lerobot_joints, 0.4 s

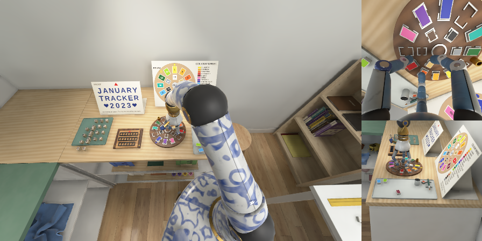R joints -57 41 -10 97 10 42 -3, 379 374 56, 0 0 -100, 71 70 0, 42, tips 0 -29 146, 25 15 147, -26 15 147. Torso joints 532. Base. Camera 6 179 745, 52 22 -82, 39 -92 0
{"j1.pos": -56.8, "j2.pos": 41.3, "j3.pos": -10.1, "j4.pos": 97.3, "j5.pos": 10.0, "j6.pos": 42.3, "j7.pos": -2.8, "grip.pos": 30, "thumb_x.pos": 0.0, "thumb_y.pos": -29.0, "thumb_z.pos": 146.5, "index_x.pos": 25.1, "index_y.pos": 14.5, "index_z.pos": 146.8, "middle_x.pos": -25.5, "middle_y.pos": 14.9, "middle_z.pos": 146.8, "t1.pos": 532.4, "forward.pos": 0.0, "left.pos": 0.0, "turn_left.pos": 0.0}

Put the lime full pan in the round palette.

{"j1.pos": -42.6, "j2.pos": 30.3, "j3.pos": -3.2, "j4.pos": 118.7, "j5.pos": 2.8, "j6.pos": 31.3, "j7.pos": -33.3, "grip.pos": 30, "thumb_x.pos": 0.0, "thumb_y.pos": -28.5, "thumb_z.pos": 146.2, "index_x.pos": 25.3, "index_y.pos": 14.7, "index_z.pos": 146.9, "middle_x.pos": -25.5, "middle_y.pos": 14.8, "middle_z.pos": 146.9, "t1.pos": 532.4, "forward.pos": 0.1, "left.pos": 0.3, "turn_left.pos": 0.0}
